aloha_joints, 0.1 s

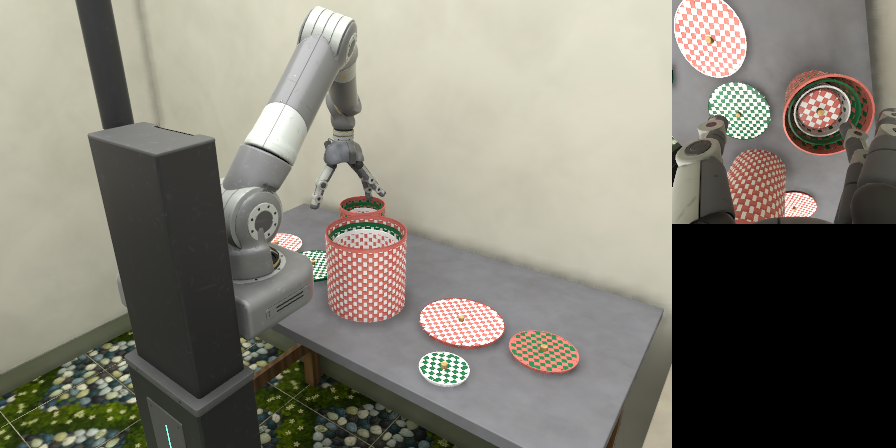R joints 3 38 32 93 -39 66 42, 604 211 174, -3 2 -100, 92 -40 -4, 152, tips 0 -90 177, 30 122 160, 0 90 178, -30 118 163. Torso joints 773. Base. Camera -487 -698 718, 69 60 -41, 64 -77 -3
[0.045, 0.671, 0.559, 1.615, -0.684, 1.157, 0.724, 1.00, 0.000, -0.090, 0.177, 0.030, 0.122, 0.160, 0.000, 0.090, 0.178, -0.030, 0.118, 0.163, 0.773, 0.000, 0.000, 0.000]

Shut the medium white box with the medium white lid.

[0.047, 0.667, 0.560, 1.615, -0.683, 1.162, 0.721, 1.00, 0.000, -0.089, 0.175, 0.030, 0.125, 0.157, 0.000, 0.086, 0.178, -0.030, 0.124, 0.158, 0.773, 0.000, 0.000, -0.001]
